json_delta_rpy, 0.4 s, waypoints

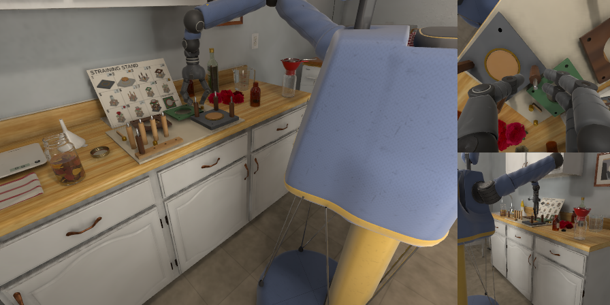R 743 -107 1028, 1 0 -100, 87 50 1, 36, tips 0 -30 176, 15 28 178, -15 28 178. Base. Camera -36 776 1426, 48 -71 -52, -84 -54 -2

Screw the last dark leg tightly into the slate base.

{"arm": {"position": {"x": -3.7, "y": 17.3, "z": 52.1}, "rotation": {"roll": -0.2, "pitch": -0.4, "yaw": 14.6}, "thumb": {"thumb_x": 0.0, "thumb_y": 0.1, "thumb_z": 0.1}, "index": {"index_x": 0.0, "index_y": 0.4, "index_z": 0.6}, "middle": {"middle_x": 0.0, "middle_y": 0.1, "middle_z": -0.1}}}
